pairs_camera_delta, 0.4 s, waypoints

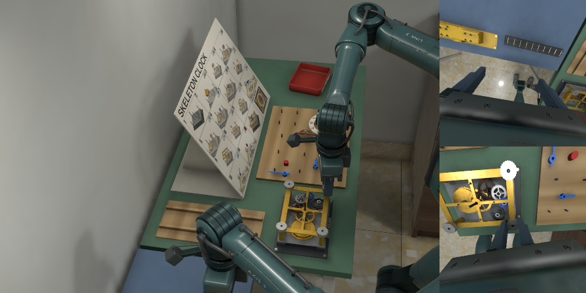R 257 95 1440, 6 73 68, 5 -68 73, 23. L 13 279 1123, 6 73 68, 22 -67 70, 110. Base. Camera 1139, -7 -73 -68

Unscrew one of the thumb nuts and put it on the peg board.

R: position x=+0 y=-2 z=-2 rotation rx=-3.7 ry=-39.9 rz=-37.7 grip=-23 | L: position x=+0 y=+0 z=+0 | base forward=-1 left=+0 turn_left=+0.0
